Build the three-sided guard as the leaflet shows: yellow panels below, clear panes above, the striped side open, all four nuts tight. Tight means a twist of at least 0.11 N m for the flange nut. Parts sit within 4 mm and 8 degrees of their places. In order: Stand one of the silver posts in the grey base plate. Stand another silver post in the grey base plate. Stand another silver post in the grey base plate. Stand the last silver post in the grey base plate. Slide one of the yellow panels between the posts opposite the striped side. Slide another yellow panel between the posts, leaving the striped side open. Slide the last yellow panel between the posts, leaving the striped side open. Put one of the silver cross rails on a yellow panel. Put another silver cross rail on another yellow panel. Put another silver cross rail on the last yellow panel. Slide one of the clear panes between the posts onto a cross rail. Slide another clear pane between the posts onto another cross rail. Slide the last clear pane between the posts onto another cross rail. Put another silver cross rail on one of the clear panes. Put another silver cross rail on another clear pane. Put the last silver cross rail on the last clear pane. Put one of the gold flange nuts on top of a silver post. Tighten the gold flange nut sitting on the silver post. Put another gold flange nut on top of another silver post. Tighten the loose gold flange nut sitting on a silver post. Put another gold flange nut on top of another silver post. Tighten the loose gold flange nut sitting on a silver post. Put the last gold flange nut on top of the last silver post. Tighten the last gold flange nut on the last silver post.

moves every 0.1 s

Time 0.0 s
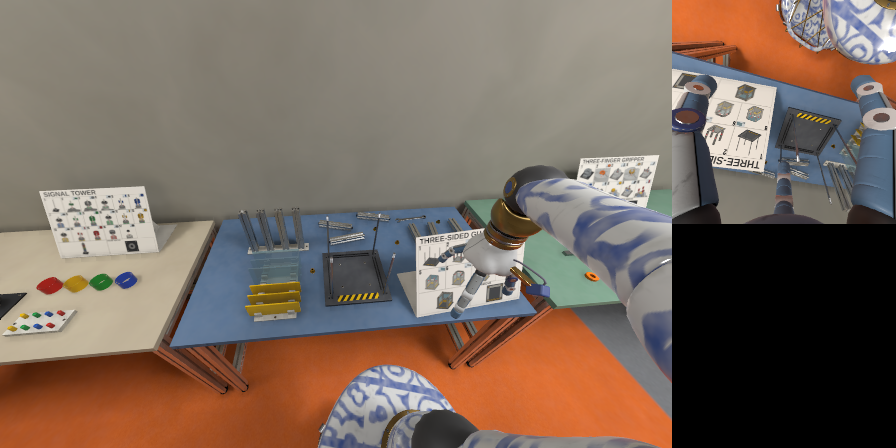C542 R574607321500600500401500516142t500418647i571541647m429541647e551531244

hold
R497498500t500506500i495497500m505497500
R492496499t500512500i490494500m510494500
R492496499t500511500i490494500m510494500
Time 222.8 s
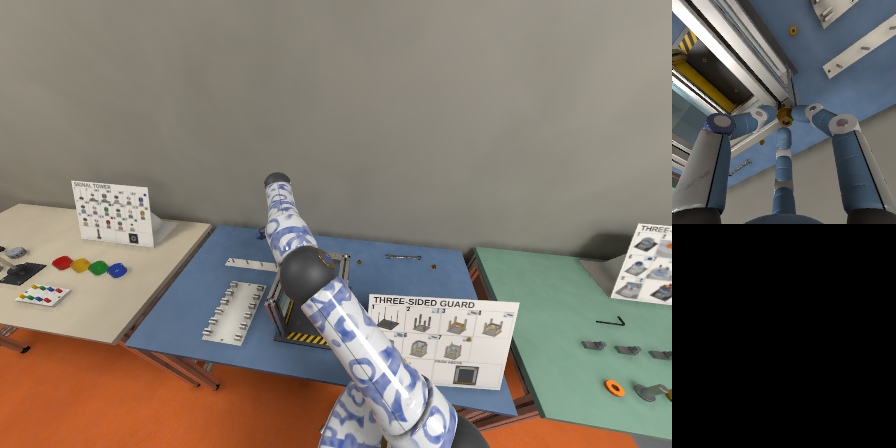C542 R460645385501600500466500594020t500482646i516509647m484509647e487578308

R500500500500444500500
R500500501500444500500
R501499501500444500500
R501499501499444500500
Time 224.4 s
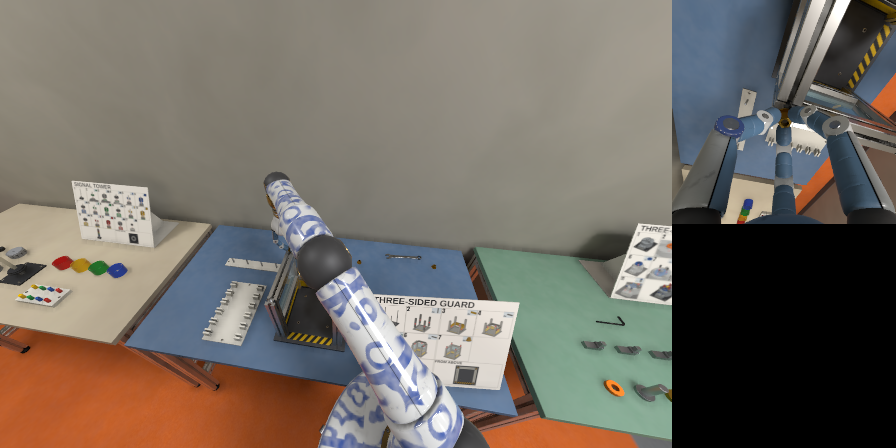C542 R459645386501600499463500407010t500487647i512506648m489507647e494576313

R501501500500544500500t500509494i486492491m513493491
R501500500500554500500t500512493i483491489m516490489
R501499500500557500500t500511494i483492490m515490490
R501499500500557499500t500510495i483493490
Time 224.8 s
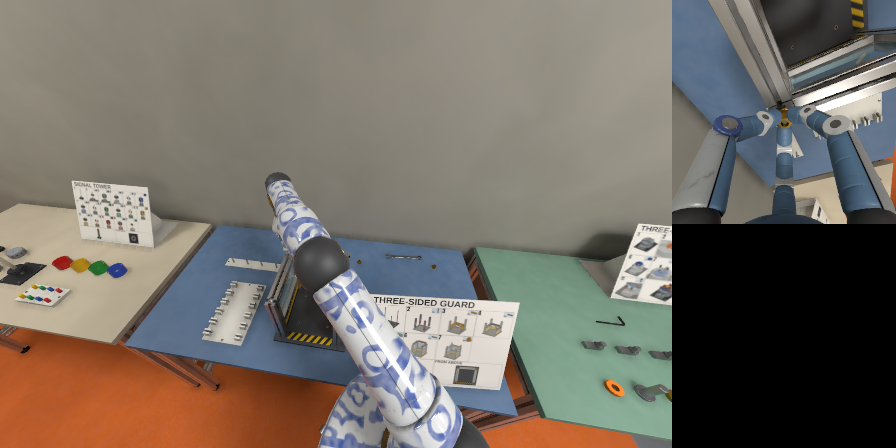C542 R459646386500600499408500461008t500489645i512505646m489507646e493576312

R501499499500557499500e492502495
R501499499500556499500
R501499499500556499500
R501499499500557500500
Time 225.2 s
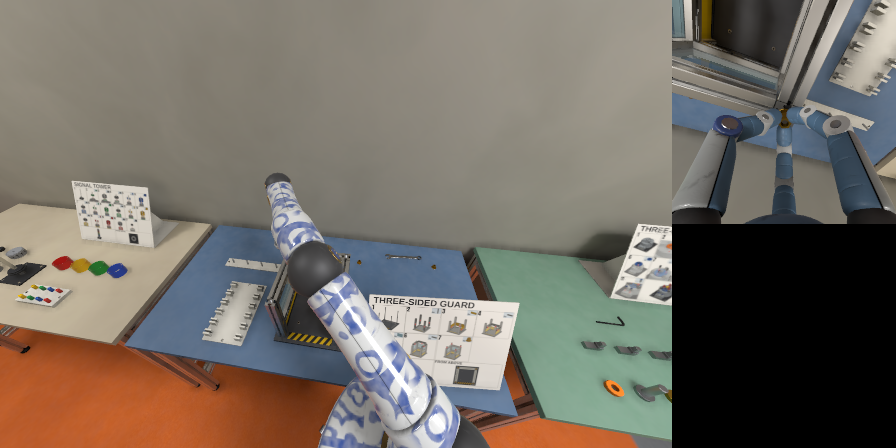C542 R460646385501600499409501542008t500489645i511506646m489507646e490577310

R501499498501557500500e492501494
R501499498500556499500
R500499498500556499500
R500499499500557500500
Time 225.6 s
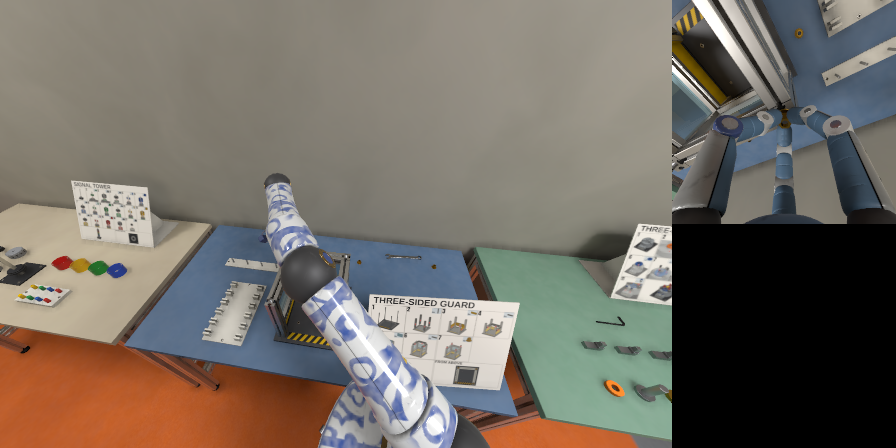C542 R459646385501600500470500595008t500489645i511506646m489507646e487578308

R500499498500557500500
R500499498500557499500e493507497
R499499499500556499500
R499499499500557500500t500509495i482493490m515488490
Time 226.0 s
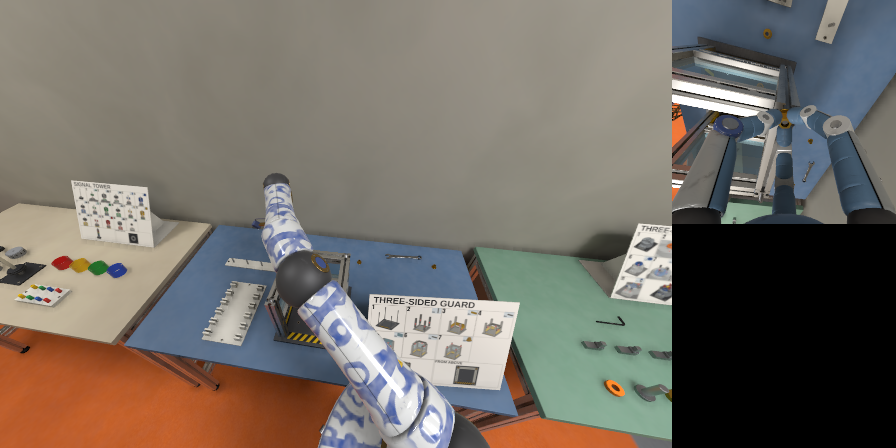C542 R459646385502600500551499586008t500489645i511506646m489507646e485581307

R499499499500556500500
R499499499500556500500
R499499499500556500500e495507499
R499499500500556500500
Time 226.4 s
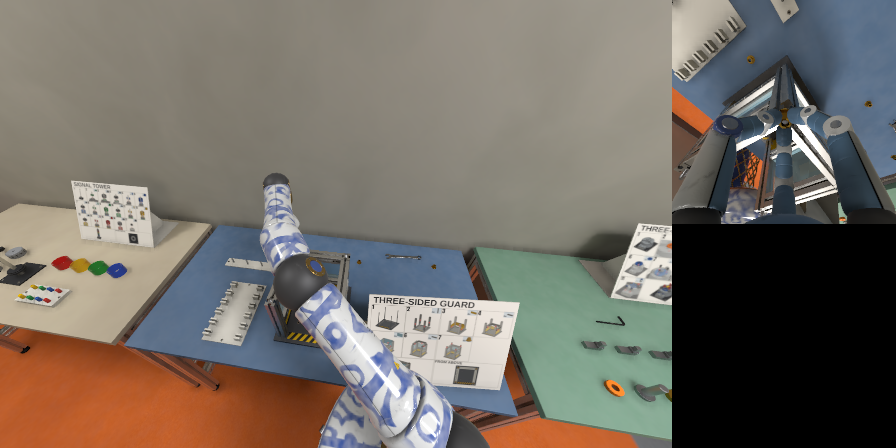C542 R459646385501600500598499520008t500489645i511506646m489506646e483583307

R499499500500556500500
R499499500500557500500
R499499500500557499500t500507497i486495493m512491493
R500499501500557499500t500502499i495498498m504497498
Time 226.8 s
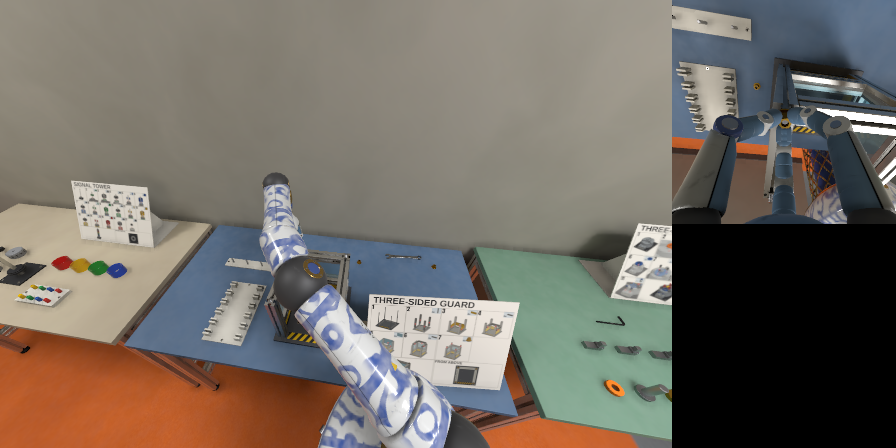C542 R459646385502600499580498441008t500489646i511506647m489506647e483585308

R500499501501553500500t500499500i501500500m499500500e496505499
R500499500501533500500t500499500i501500500m499501500
R499500500500512500500t500498500i501501500m498501500
R500500500t500498499i501502499m498501499
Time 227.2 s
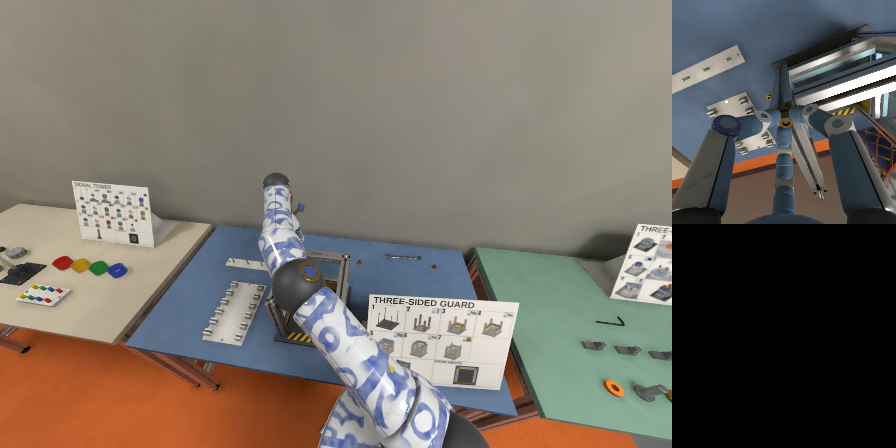C542 R459646386501600499551499414013t500487646i514507647m487508647e482587308

R500500500500500500500t500497500i502502499m497501500
Rt500498500i502502499
R500499500500496500500
R501498499500477500500t500499500m498501500
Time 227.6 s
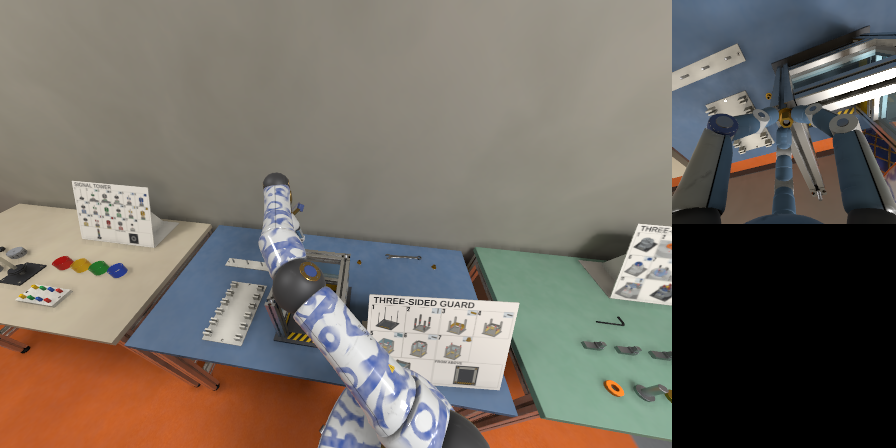C542 R459646386502600499556499417017t500485646i516509646m485508647e482587308

R501498499500456501500t500498501m499501500
R500498498500445501500t500498501
R500499499500443501500t500498501
R500499499500443500500e501497499
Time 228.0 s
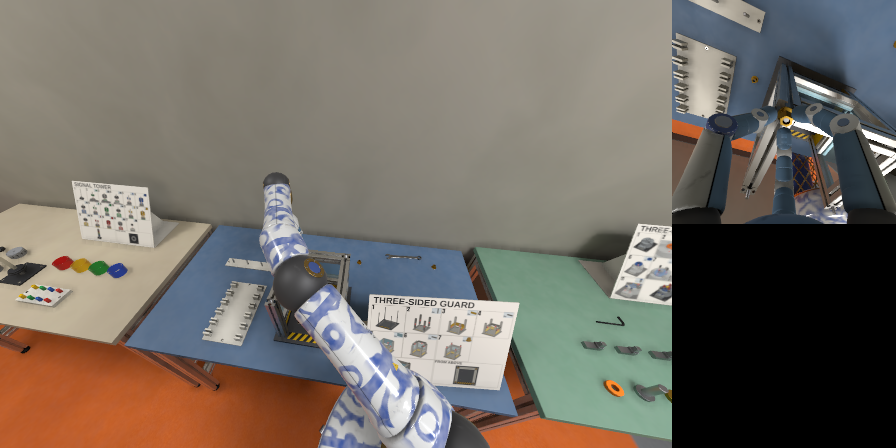C542 R459645385501600500598499481019t500483646i516509646m484509647e483584307

R501500499500443500500t500499500
R501500499500443500500
R501499499500444501500
R501499499499444501500
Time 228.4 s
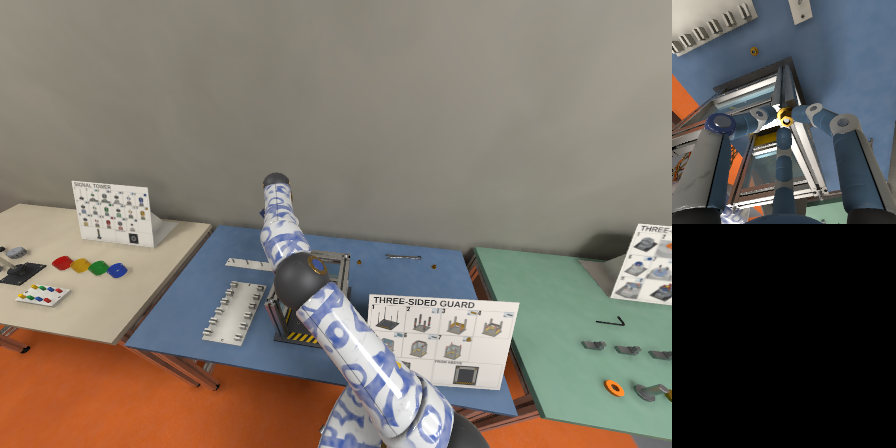C542 R459645385501600500580500560020t500482646i516509646m484509647e484581307

R501500499499443500500e503498501
R501499500500443500500
R501499500500443500500
R502499500500443500500
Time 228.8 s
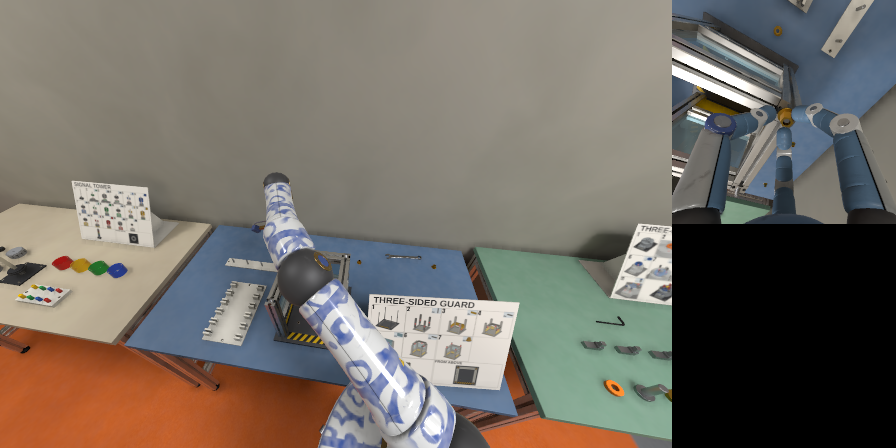C542 R459645385501600500508500600020t500482646i516509646m484509647e486580308

R502500501499444500500
R501500501499444500500e505499503
R501500501499443501500
R500500500500443501500
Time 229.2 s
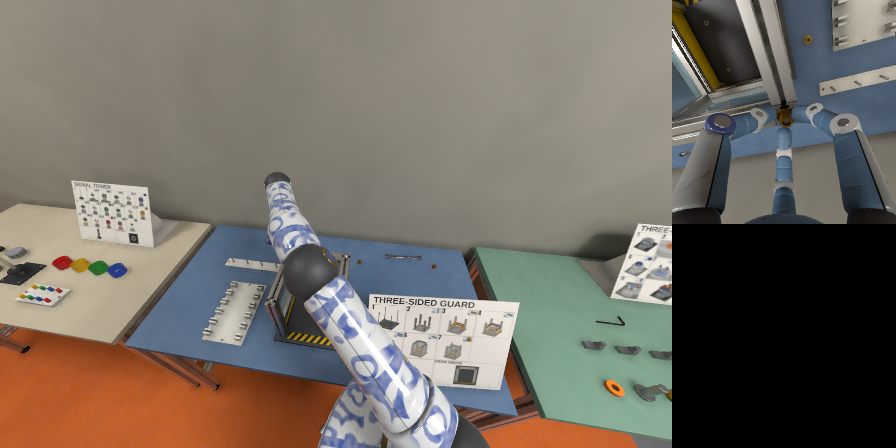C542 R460645385501600499431501573020t500482646i516509646m484509647e488578309

R501499501500444500500
R500499501500443500500e504499503
R500500501500443500500
R500500500500444500500
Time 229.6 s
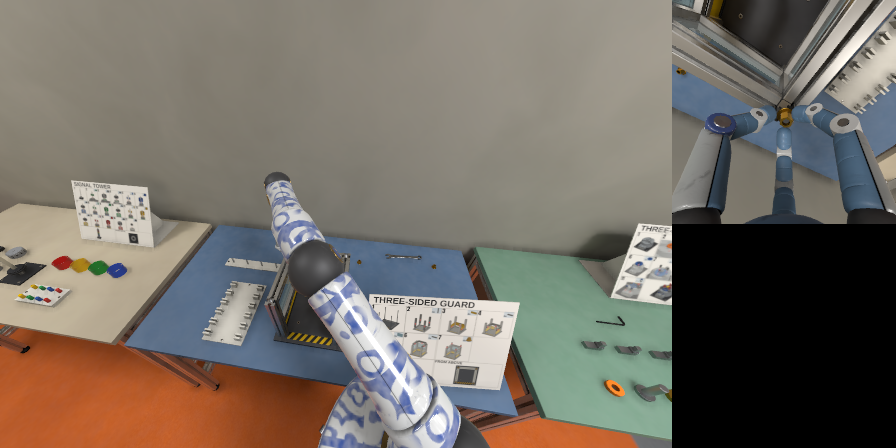C542 R460645385501600500400501497020t500482646i516509646m484509647e490577310

R500499500499444500500
R499499501499443500500
R499500501500444501500e503498503
R500499500500444501500
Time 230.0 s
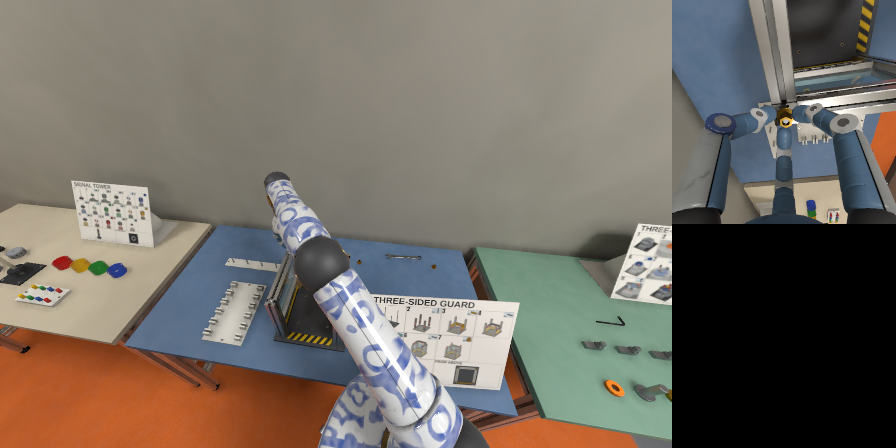C542 R460645386501600500435501424020t500482646i516509646m484509647e493576312

R499499499500447500500t500502500i499499500m503498500
R500501500500467500500t500505500i497498500m505497500
R500502501500488500500
Rt500505500i497498500m505497499
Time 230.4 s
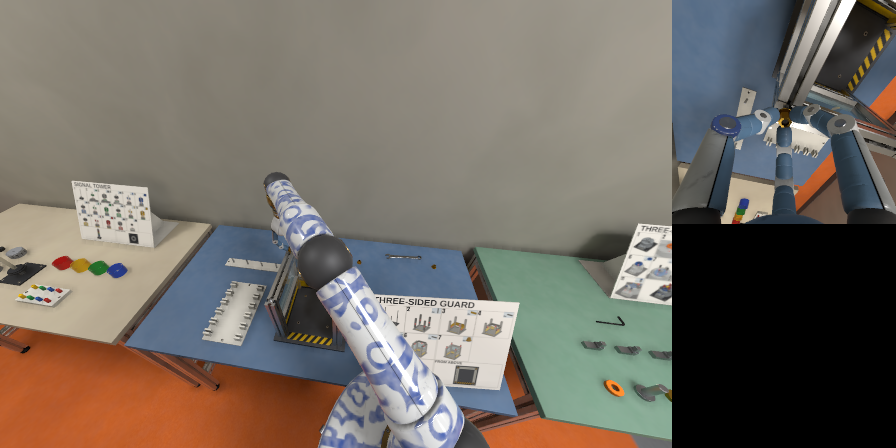C542 R459645386501600500470500405012t500486646i513508646m488507647e494576313

R500501500500504500500t500505500i496498500m501499499
R501500500500523500500
R501500500500544500500t500502499i497499499m504497498
R501500499500554500500t500506496i492495495m511493494
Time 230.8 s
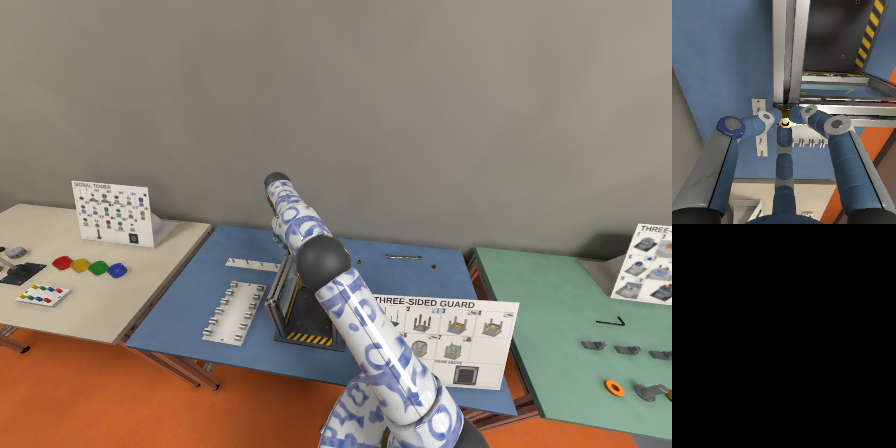C542 R459646386501600500433501426010t500489647i512507647m488507647e493576312

R501500499500557500500t500511493i486492491m517489490e492502495
R501500499500557499500t500512493i485492490m517489489
R501500499500557499500i485493491
R501500499500556499500m516490490
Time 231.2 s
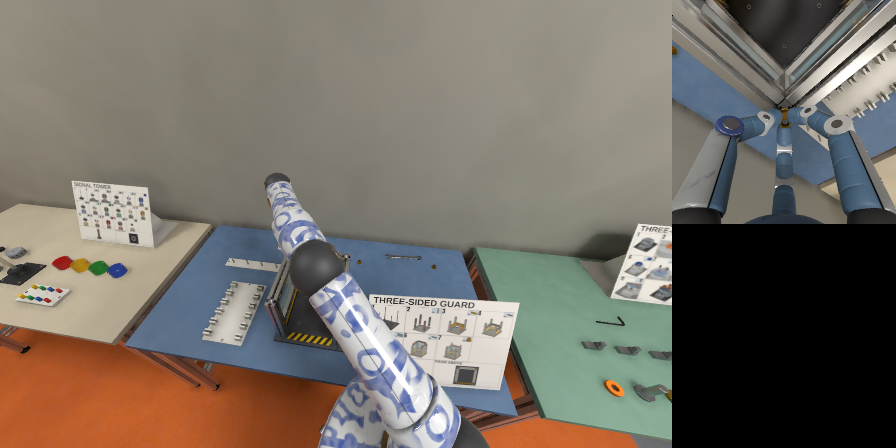C542 R460646385501600499400501500007t500489646i511506646m490507646e491577311

R501499498500556500500
R501499498501556500500
R501499498500556499500e493505495
R501499498500556499500
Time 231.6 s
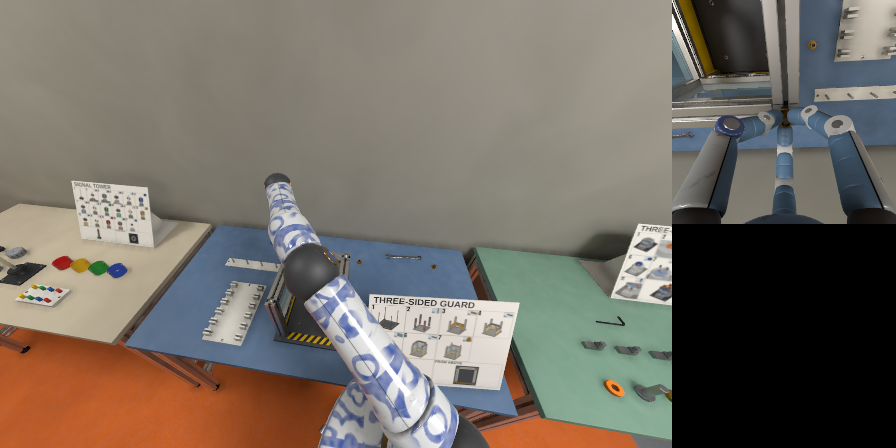C542 R460646385502600500432501573007t500490645i511506646m490507646e488578309

R500499498500556500500
R500499498500557500500
R500499499500557500500
R500499499500556499500t500510495m515488490e494506497
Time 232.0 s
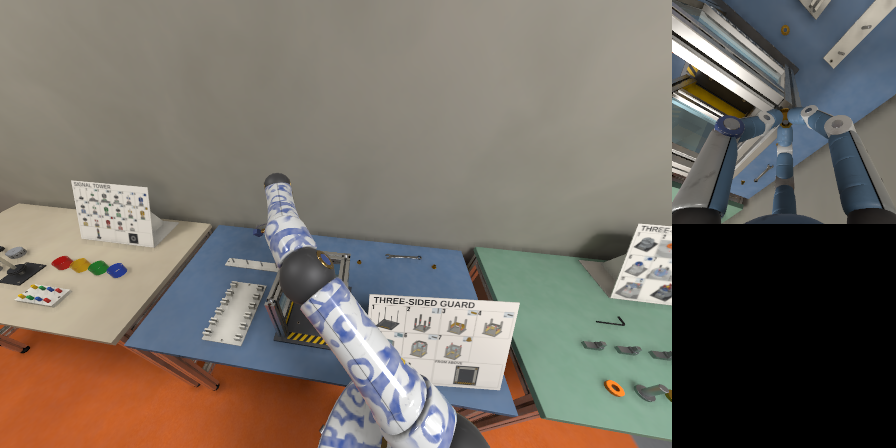C542 R459646385501600499509500600007t500490645i512506646m490507646e487579308

R500499499500556500500
R499500499500556500500
R499499499500557500500
R499499499500556499500i484494491
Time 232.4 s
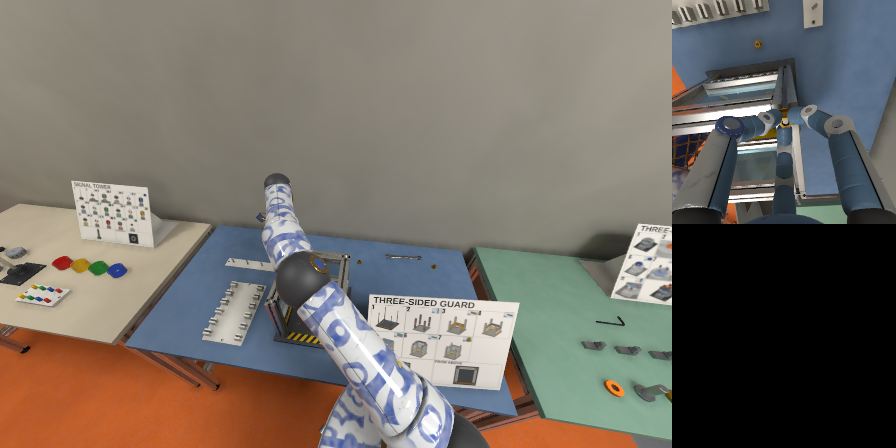C542 R459646385501600499579500561007t500490646i512506646m490506646e485582308

R499499499501556499500e493507497
R500499499501556499500
R500499500500557500500
R500499500500556500500
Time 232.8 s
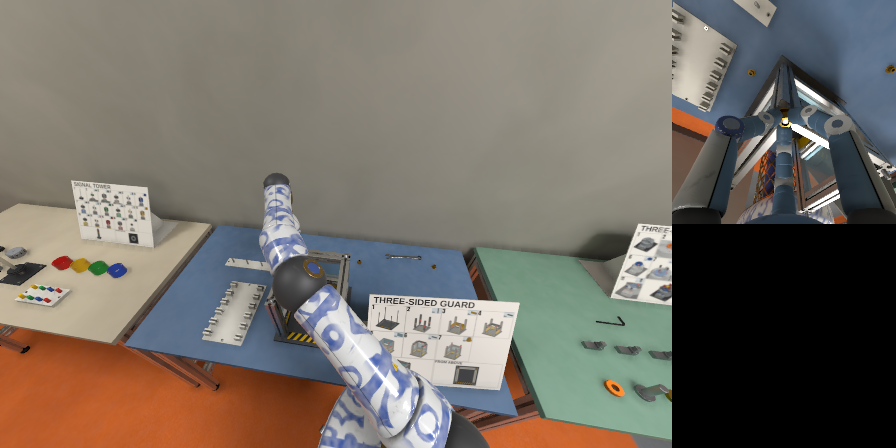C542 R459646385501600499598499483007t500489646i512506646m490506646e483584307

R500499500500556500500t500508495i488496493m511492493
R500499500501557499500t500503499i496498498m504497498
R500499500501553499500t500499500i501500500m500501500e496506499
R500499500500533500500t500499500i501501500m499501500
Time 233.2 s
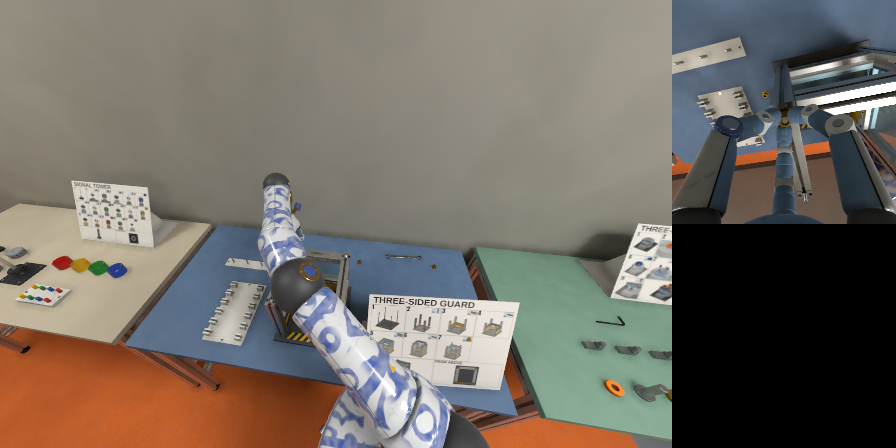C542 R459645385501600500558499419010t500488647i513506646m489507647e482586307

R500500500500512500500t500499500i501502500m499501500
R501500500500502500500t500498500i501502500m498500500
Rt500496500i503502500m497501500
Rt500497499m497501499
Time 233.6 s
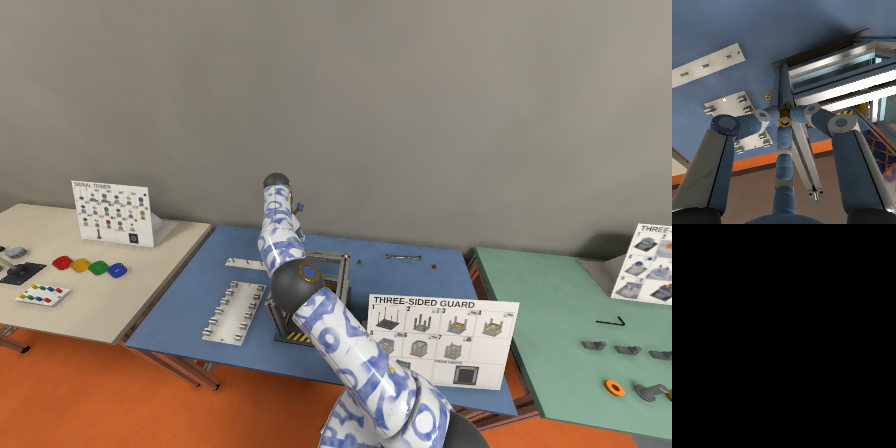C542 R459645385501600500555499416016t500484646i515508646m487508647e482586307

Rt500497500i501501500m497501500
R500500500500497500500
R500499500500479500500
R500498500499457501500t500499500
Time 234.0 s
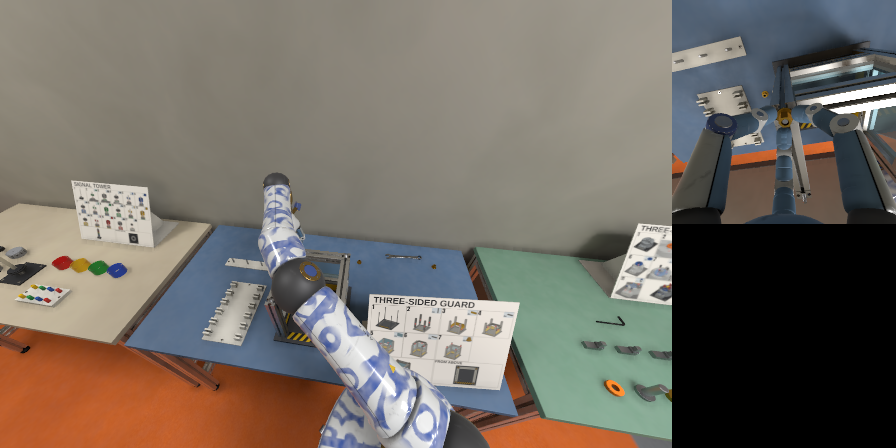C542 R459645385501600500571499429019t500483646i516509646m485509646e482586307

R500498499499445501500
R500499499500442500500e500497499
R500499499500443500500
R500500499500443500500
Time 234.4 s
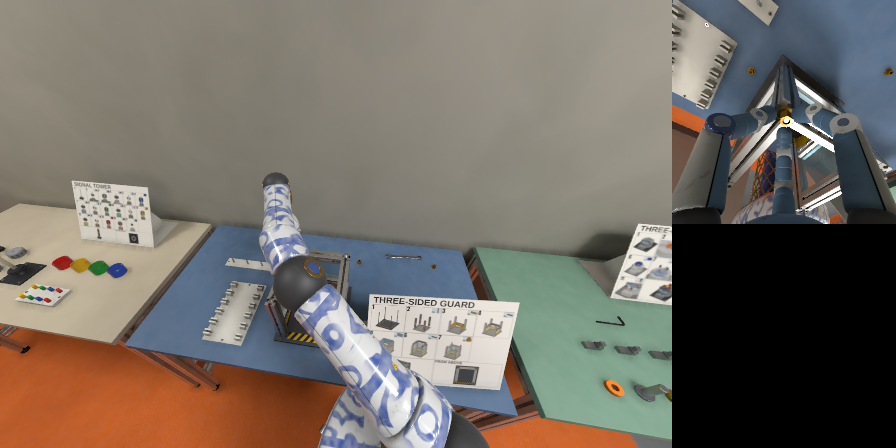C542 R459645385502600499600498496019t500482646i516509646m485509647e483584308

R501500499500443501500
R501500499499442501500
R501499500499442500500e504497501
R502499500500442500500
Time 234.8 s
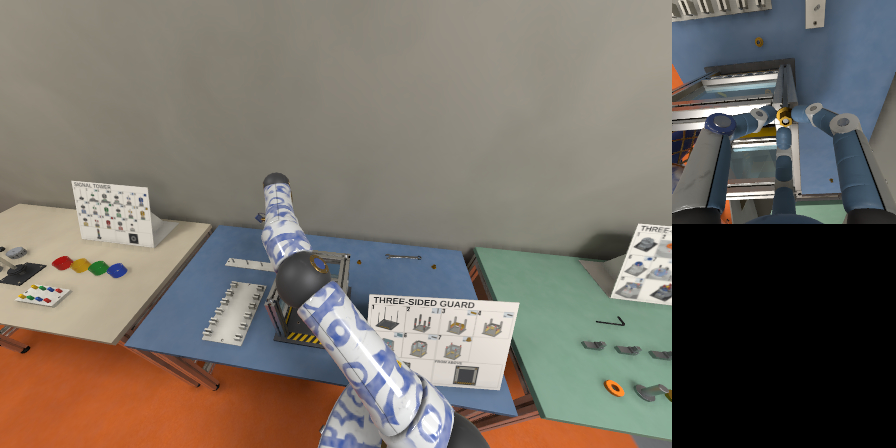C542 R459645385502600499561499579019t500482646i516509646m485509647e485582308

R501500499500443501500
R501499500500443501500
R502500500500443500500e502497502
R501500500500442500500
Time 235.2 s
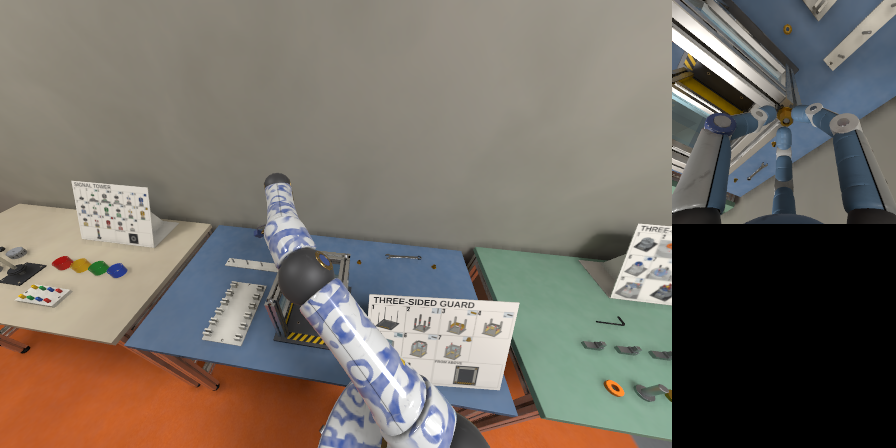C542 R460646385501600500482500598019t500482646i516509646m485509647e486579308

R500499500499442500500
R501499501499442500500
R501500501500443500500
R501500501500443500500e504497502
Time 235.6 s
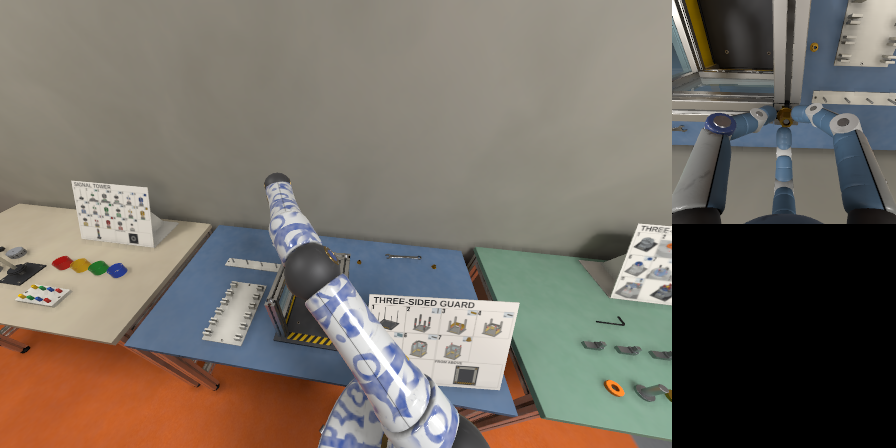C542 R460645385501600500414501551019t500482646i516509646m485509647e489577309

R500499501500443500500
R500500501499442500500
R500499501499442501500
R500499501500442501500
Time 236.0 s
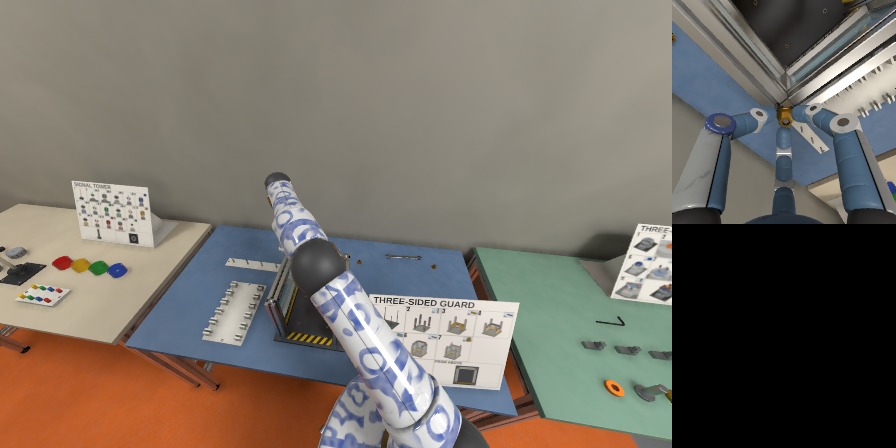C542 R460645386501600500405501470019t500482646i516509646m485509647e491577311

R500500500500443500500e503499502
R499500500500443500500
R499499500500443500500
R499499500500445501500t500501500i499500500m502499500
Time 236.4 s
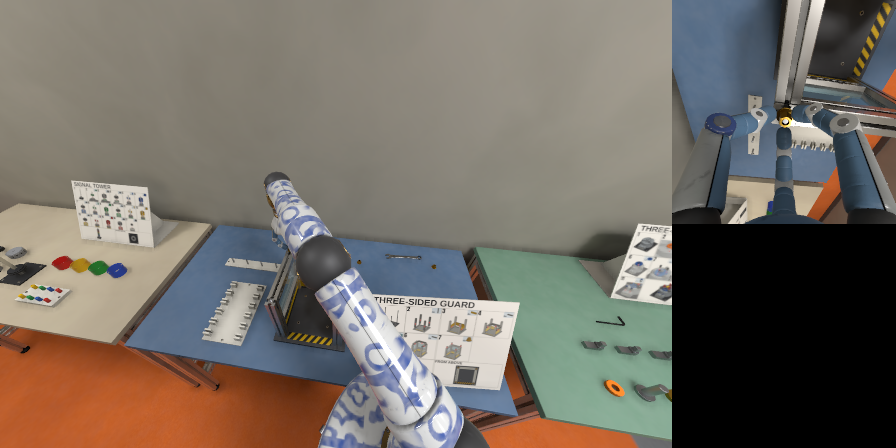C542 R459645386501600500460500408019t500482646i516509646m485509647e493576312

R499501500500464501500t500504500i497498500m504498500
R500502500500486500500
Rt500504500i497498500m504497500
R500500500500503500500t500504500i496498500m504497500
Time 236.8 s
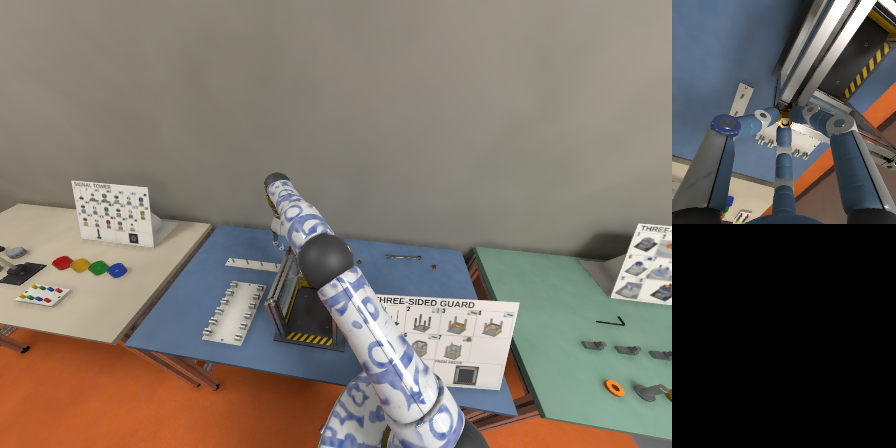C542 R459646386501600500480500402012t500486646i513507646m488507647e495575313

R501500500500521500500t500504500m500500499
R501501500500542500500t500500499i499500500m503499499e493502496
R501501500500554500500t500504497i493497496m509495495
R501500500500556499500t500508495i488494492m515490491
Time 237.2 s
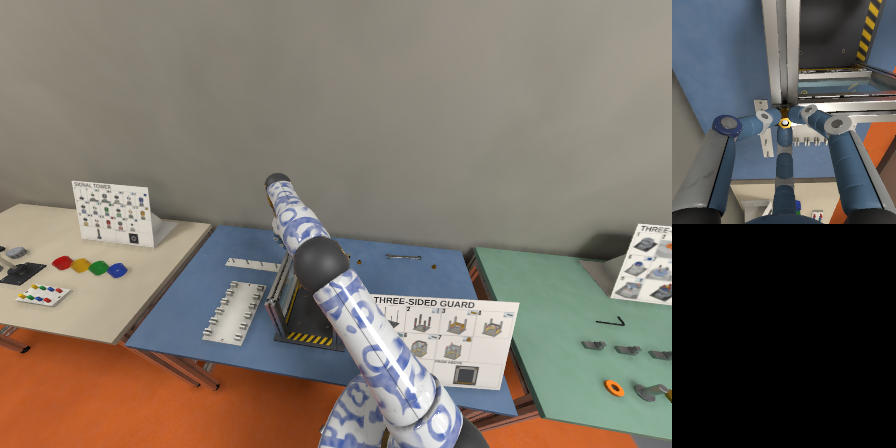C542 R459646386501600500428500431009t500488645i512506646m489507647e493576312

R501500500500556499500t500511494i484492490m517488489
R502500499501556500500i485493491
R502499499501556500500t500510495m516489490
R502499499500556499500m516489490e492505496
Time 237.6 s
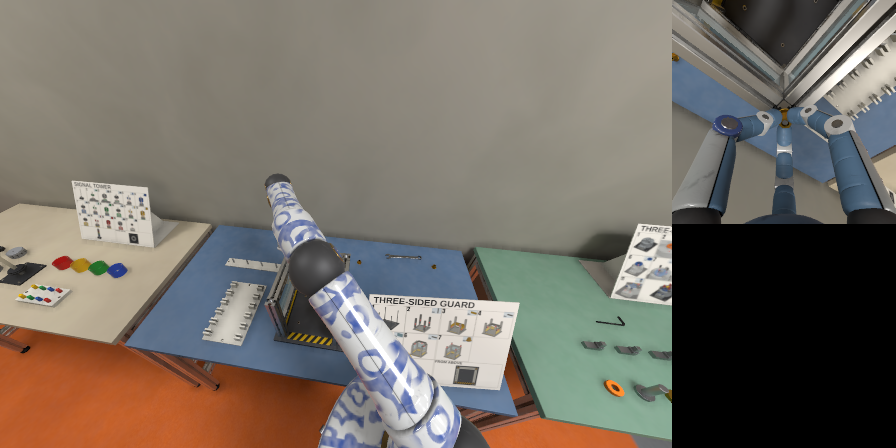C542 R460646385501600500400501506008t500489645i511506646m489507647e491576310

R501500499499556499500m516489489
R501500499500556500500m516488489
R501500499500556500500
R501500498500556500500
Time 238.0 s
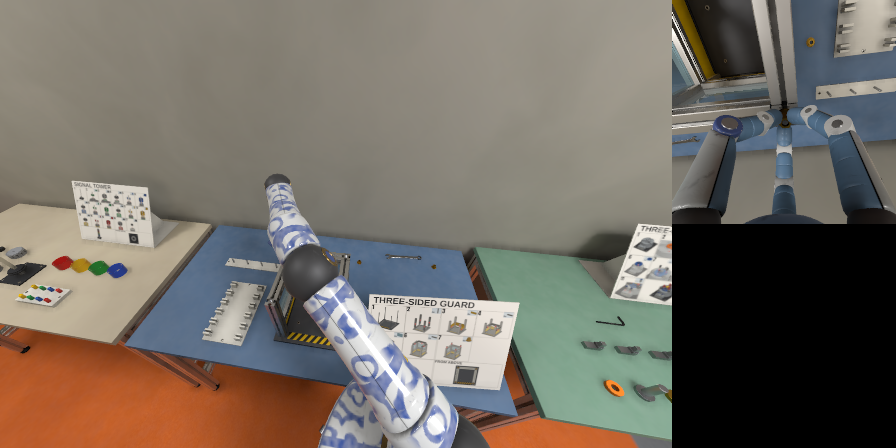C542 R460646385501600500437501578008t500489645i511506646m489507647e488578309

R500500498500557499500e493506497
R500500498500557499500
R500500499500556500500
R500500499500555500500
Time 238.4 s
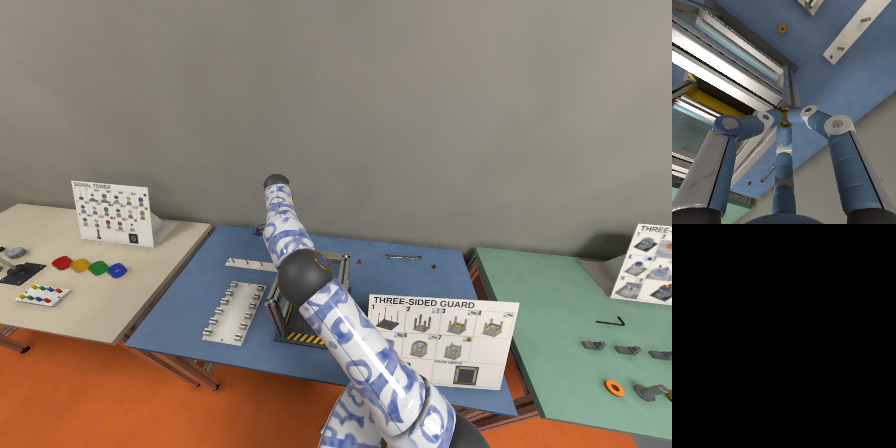C542 R459646385501600500515500599008t500489645i511506645m489506647e486580308

R500500499500556500500e495507499
R500500499500556500500
R499500499500557500500
R499500499500556500500
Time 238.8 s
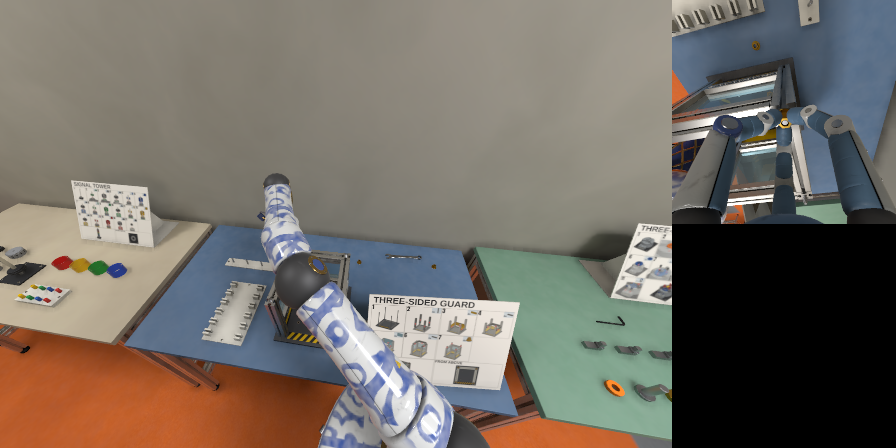C542 R459646385501600500583499556008t500489645i511506645m489506646e484582308

R499500499500556500500
R499500500500556500500i485494491e495507499
R499500500500556500500
R499500500500556499500t500508497i488495494m513491492
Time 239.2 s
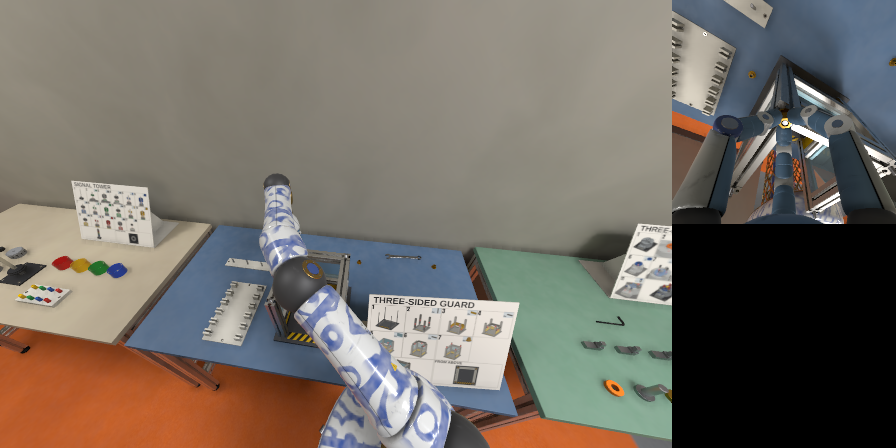C542 R459646385501600499597499476008t500489645i511506645m489506646e483585308

R500500500500556499500t500503499i495498498m505496497
R500500501501553500500t500499500i501500500m500501500
R500500500501535500500m499501500
R500500500500514500500t500498500i501501500m498501500
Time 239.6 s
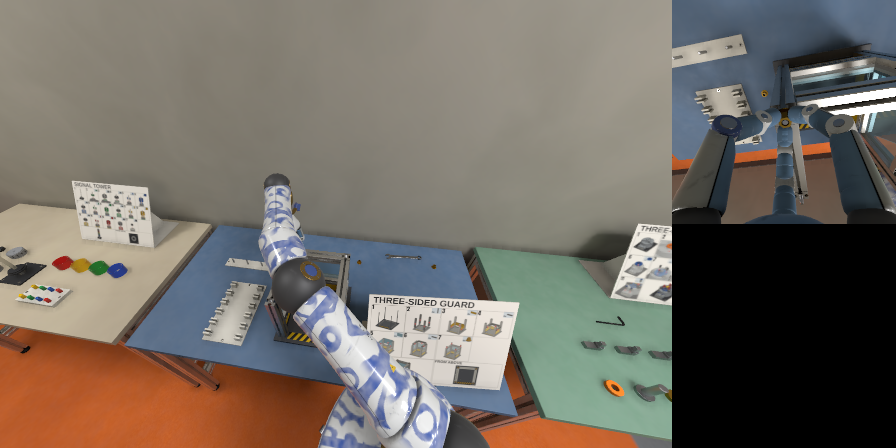C542 R459646385501600500566499424011t500487646i514506646m488508647e482586308

Rt500498500i501501500m498500500
R500500500500500500500t500497500i502502500m497501500
Ri502502499
R500500500500497500500
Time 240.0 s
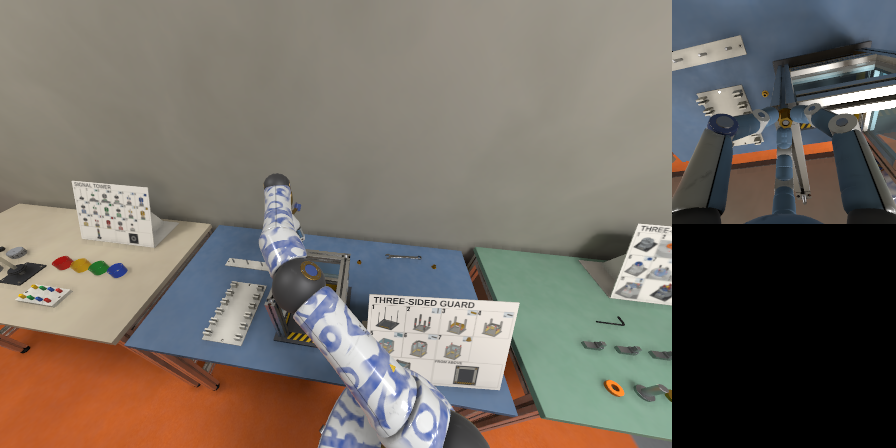C542 R459646385501600499565499424017t500484646i515508646m486509647e482586308

R500499500500479500500t500499500i500501500m498501500e499502499
R500497499500457500500t500498501
R500498499500445500500i500500501
R501499499500443501500t500498501i500500501
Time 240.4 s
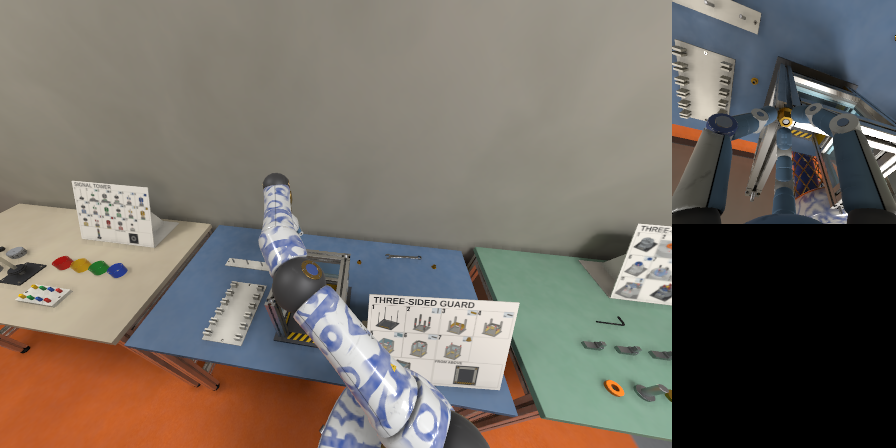C542 R459646385501600500597499476019t500483647i516509646m484509647e482585308

R501499499500442501500
R500499499500442501500
R500499499500442500500e502496499
R501499499500442500500
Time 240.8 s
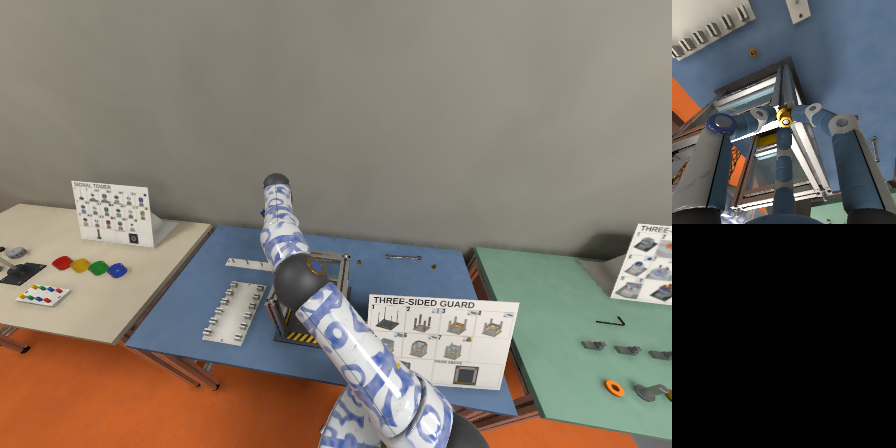C542 R459646385501600500582499558020t500482647i516509647m484509647e484582307

R501500499500442501500
R502500500500442501500
R502499500500442500500e503497502
R501499500500443500500
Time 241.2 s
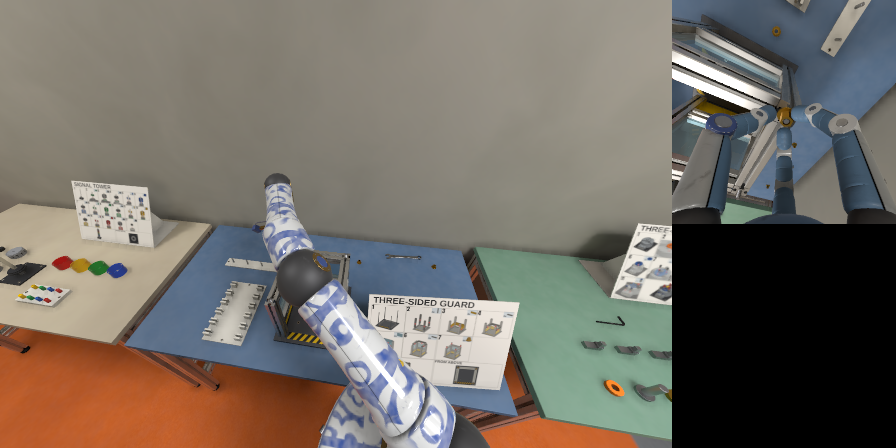C542 R459645385501600500510500599020t500482647i516509647m484509647e485580307

R501500500499443500500
R501500501499442500500
R501499501500442501500
R501499501500443501500e504497502
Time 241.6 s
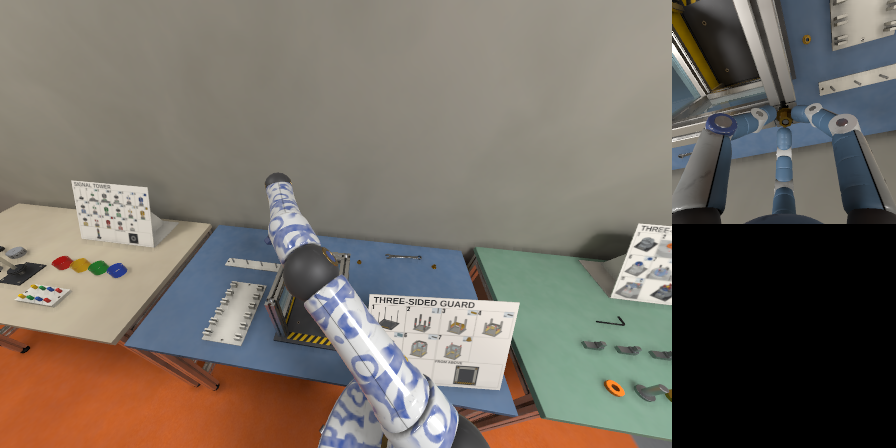C542 R460645385500600499432501573020t500482647i516509647m484509647e488578309

R501500500500443500500
R500500501500442500500
R500499501500443500500
R500499501499442500500
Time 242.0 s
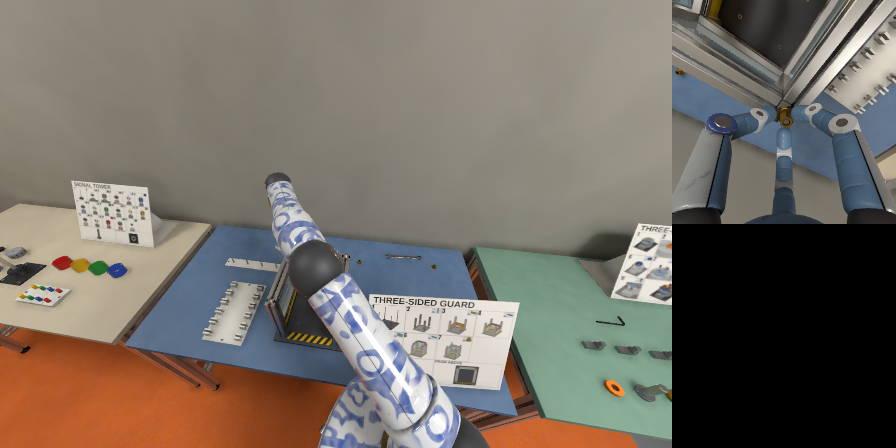C542 R460645385501600499400501498020t500482647i516509647m484509647e490577310

R499500501499443500500
R499500501500442501500e503499502
R499499500500442501500
R499500499500442500500
